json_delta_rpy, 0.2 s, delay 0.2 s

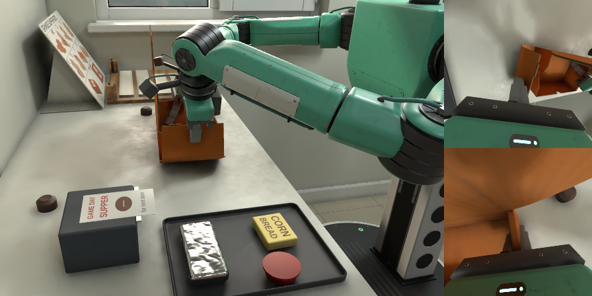R 697 -149 23, 41 -3 -91, -5 -100 2, 9. L 675 165 106, -3 -38 -93, -3 -93 38, 0. Base. Camera 797 871 421, -22 -87 -43, -97 24 2

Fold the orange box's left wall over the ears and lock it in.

{"right": {"grip": 0.07}, "left": {"position": {"x": 0.0, "y": -2.4, "z": 1.3}}}
